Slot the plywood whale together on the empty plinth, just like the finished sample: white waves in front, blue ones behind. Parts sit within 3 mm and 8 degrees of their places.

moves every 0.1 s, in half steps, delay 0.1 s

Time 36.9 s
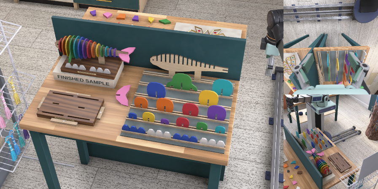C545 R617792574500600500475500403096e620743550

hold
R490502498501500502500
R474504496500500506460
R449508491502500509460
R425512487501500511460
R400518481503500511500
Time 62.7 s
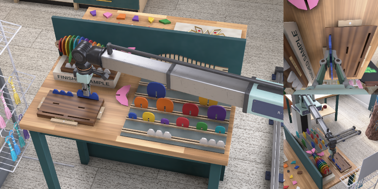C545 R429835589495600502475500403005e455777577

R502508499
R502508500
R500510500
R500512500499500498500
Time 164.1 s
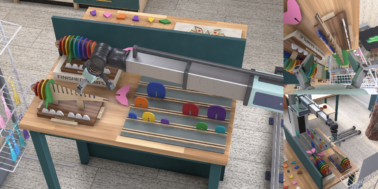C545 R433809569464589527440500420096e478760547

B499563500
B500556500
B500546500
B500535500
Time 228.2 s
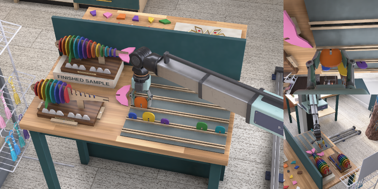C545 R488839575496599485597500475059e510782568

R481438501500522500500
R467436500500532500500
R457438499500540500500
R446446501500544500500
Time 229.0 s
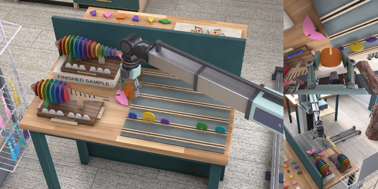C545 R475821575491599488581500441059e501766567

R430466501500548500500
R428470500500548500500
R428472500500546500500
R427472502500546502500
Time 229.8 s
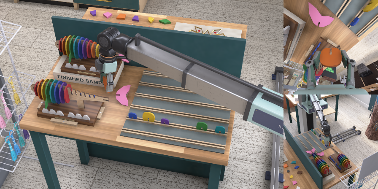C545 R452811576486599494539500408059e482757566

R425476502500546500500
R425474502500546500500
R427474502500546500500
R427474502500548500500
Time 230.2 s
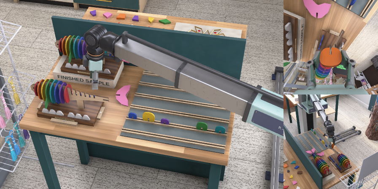C545 R439807576485599497514500401059e470753565

R427474502500546500500
R425478502500544500500
R425482502500538500500
R425492502500530502500
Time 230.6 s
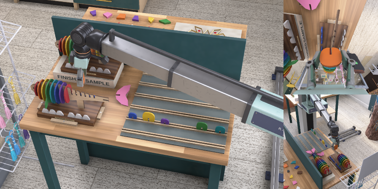C545 R427803577485599501488500401059e459749564

R430504501500520502500
R448518501500512500500
R471528501
R487526501500502500500
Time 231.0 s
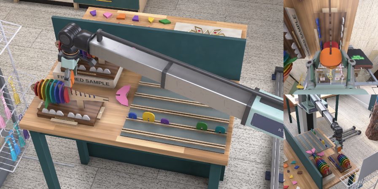C545 R417804577485599503476499403059e448749564

R498520500
hold
R500504500
hold
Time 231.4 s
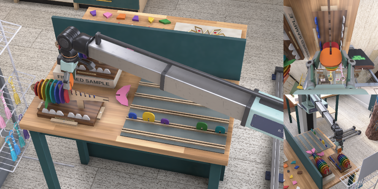C545 R416807577485599503475499403059e446753564

hold
R500506500
R502512499
R502522499
R502528499
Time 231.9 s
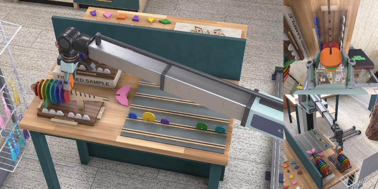C545 R416808577485599503476499403059e446753564

R500534500
R500536500
R498538501
R498538501
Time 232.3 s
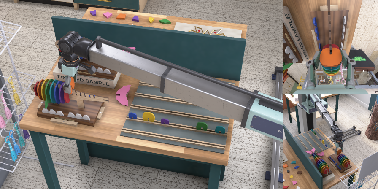C545 R416813577485599503476499403059e446758563

R498532501
R500526500
R504518499
R509512498
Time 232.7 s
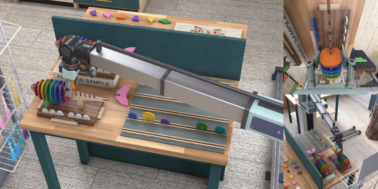C545 R416818577485599503476499403059e446762564

R502510499
R496510501
R491510502
hold
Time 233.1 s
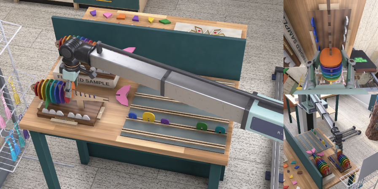C545 R416819577485599503476499403059e447763563

hold
R498512500
R500520500
R500526500
R500528500
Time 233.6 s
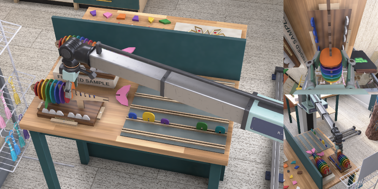C545 R416820577485599503476499403059e446765563

R500526500
R500526500
R500522500
R500516500
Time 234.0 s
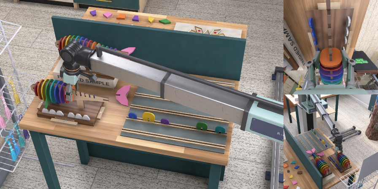C545 R416824577485599503476499403059e446768563

hold
R500506500
hold
hold
R500500500
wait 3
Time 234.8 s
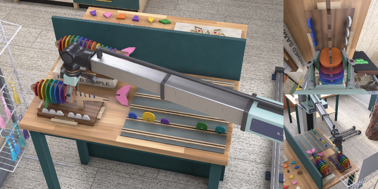C545 R416826577485599503476499403059e446769563

R500500500500500500513
hold
hold
hold
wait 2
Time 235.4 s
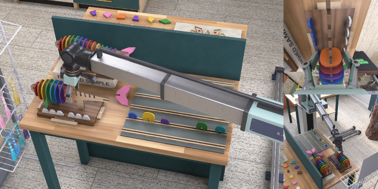C545 R416826577485599503476499403072e446769563

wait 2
R500488500
R500472500500498500500
R502448499500490498500
R507432498499480498492
R522426493499468496500
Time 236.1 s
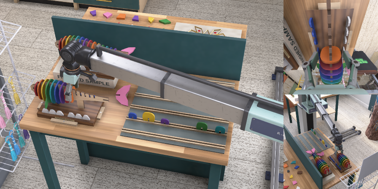C545 R416822577485599503477499403073e446766563

R542434488499460496500
R562452483501456496500
R575468480501454496500
R582486478501454496500
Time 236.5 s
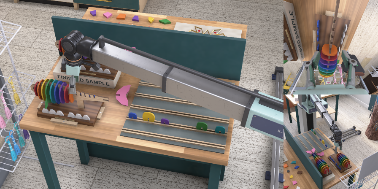C545 R420812576487599500494499400065e450756563

R584496476499452496500
R584504476501454496500
R584506476501454496500
R584512476501454494500
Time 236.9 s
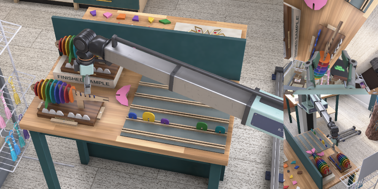C545 R435809572490599497524500403064e463755561

R584514476501454494500
R584516478503454495500
R586516479503454497500
R584516478503452497500
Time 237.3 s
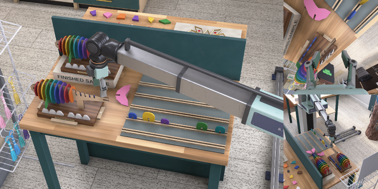C545 R449811568493600496548500412064e474756557

R584516478503452497500
R582518478503454497500
R584518476503454497500
R584518476503454497500
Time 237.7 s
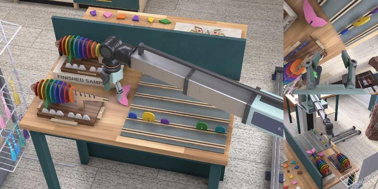C545 R461814564496600496567500426064e486759553

R584516478503454497500
R584516478505454497500
R584516478505454497500
R584520478504458499500
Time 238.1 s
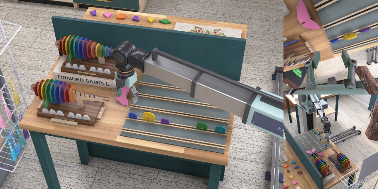C545 R475817561498600497584500446064e499761548

R582524479502462499500
R577534480502470499500
R567542482502478499500
R547546485
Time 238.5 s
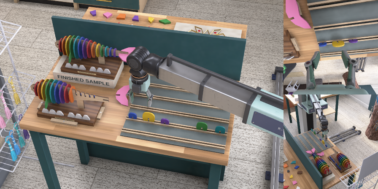C545 R489820557499600499595501468064e511765544

R527542492
R509530496
R502520500
hold
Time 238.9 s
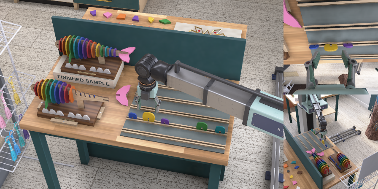C545 R496828555500600500597500475064e517771541

R500504500
hold
hold
R500514500
R500532500
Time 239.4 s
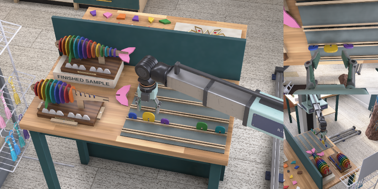C545 R496829555500600500597500475065e517772541

R500550500
R500560500
R500554500
R500542500
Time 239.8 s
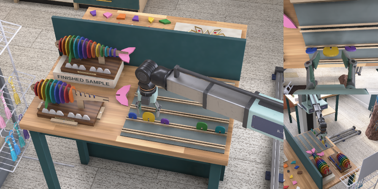C545 R496835555500600500597500475064e517777541

hold
R500510500
hold
R500500500500500500460
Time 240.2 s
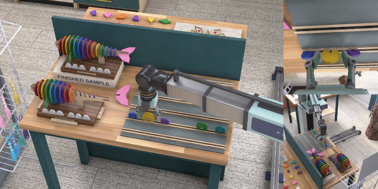C545 R496841555500600500597500475065e517782541

R500500500500500500460
R500500500500500500460
R500500500500500500460
R500500500500500500490
